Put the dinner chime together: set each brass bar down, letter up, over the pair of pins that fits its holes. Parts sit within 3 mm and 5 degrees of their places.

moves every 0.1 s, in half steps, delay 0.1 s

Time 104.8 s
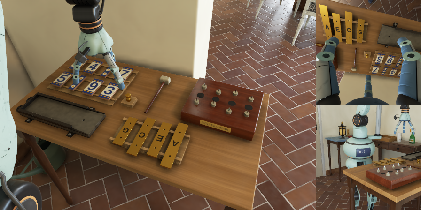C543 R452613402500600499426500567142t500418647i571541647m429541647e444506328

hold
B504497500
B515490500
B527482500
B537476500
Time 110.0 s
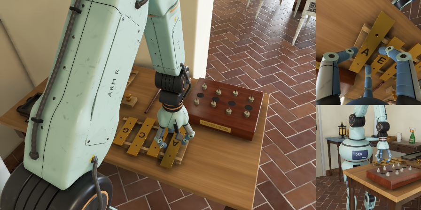C543 R504662378500600500407500537058t500463647i532518647m468518647e490519347

R498516501
R498522501
R499524498
R499520498
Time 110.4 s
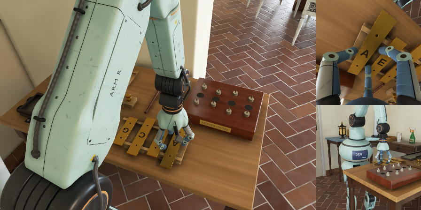C543 R503665378500600500407500537058t500463647i532518647m468518647e491521349

R500512500
hold
R500502500
Rt500505500i496498500m504498500
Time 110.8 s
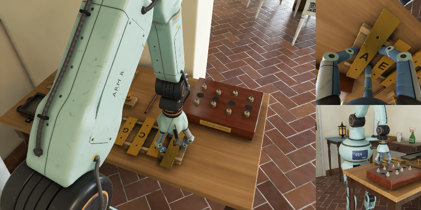C543 R503668378500600500407500537058t500463647i532518647m468518647e491523351

hold
Rt500505500i496498500m504498500
Rt500499500i496498500m504498500
Rt500501500i499499500m501499500
Rt500505499i496497499m504497499
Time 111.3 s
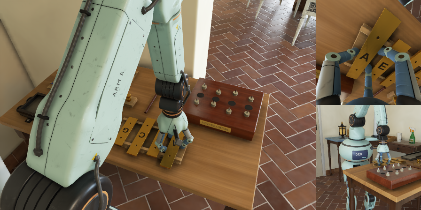C543 R503668378500600500407500537050t500466647i528516647m472516647e492524351

Rt500509498i492495497m508495497
Rt500510497i489493496m511494496
hold
Rt500511497m507493498
Ri495493498m504493498
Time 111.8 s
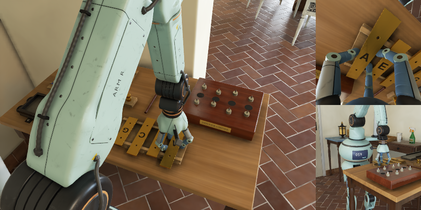C543 R503668378500600500407500537041t500468647i522515645m478515645e492524351

Rm503493498
hold
R500498500i497492498m503492498
R500488500
R503474500
R511452507502506499500i497492498m502492498
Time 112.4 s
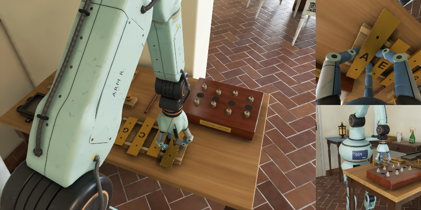C543 R503667378500600500407500537041t500467647i522515645m478515645e491523351

R520436512502516499500
R527440517500536500500
R531454518498552501500
R532468520500560500500
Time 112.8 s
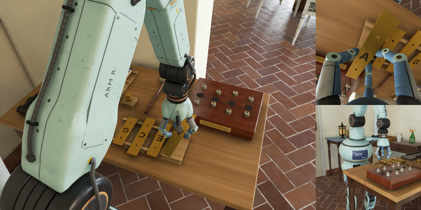C543 R508655381500600500416500554041t500467647i522514645m478514645e489516344

R532476520500562500500t500512496i498492498m501492498
R531480518500562500500
R532482520500562500500
R534486521500562500500
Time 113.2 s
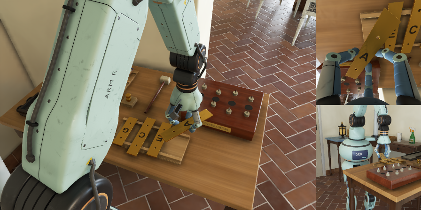C543 R515650385500600500450500586041t500467647i522514645m478514645e490516342

R534488521500562500500i499492498m501493499
R534490521500562500500
R534492521502564499500
R534494521502562499500
